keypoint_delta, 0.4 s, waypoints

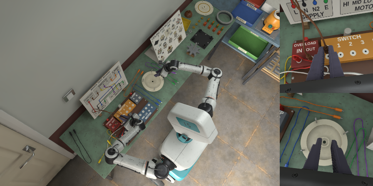R 215 1654 868, -38 91 17, 41 0 91, 23. L -65 1723 515, -54 72 44, 63 0 78, 11. Base. Camera 1825, 4 92 39, 100 -5 0

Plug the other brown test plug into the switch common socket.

R500500500 L500524499493499492507499510 B500500500
